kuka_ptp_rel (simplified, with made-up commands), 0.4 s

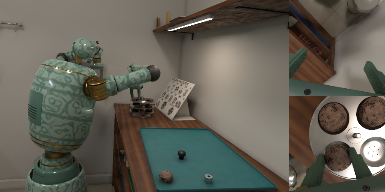R joints 124 26 -98 101 -116 95 30, 559 -70 138, 25 7 -97, 28 -96 1, 46. L joints 143 57 -98 114 164 -129 105, 445 262 241, 0 0 -100, 0 100 0, 110. Torso joints 182. Base. Camera -511 -1144 450, 72 67 -19, 69 -72 6

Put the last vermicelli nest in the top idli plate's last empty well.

R: PTP_REL {A1 -0.45, A2 -0.01, A3 -0.23, A4 0.23, A5 -0.29, A6 -0.29, A7 0.35}
R: GRIP(61.2)
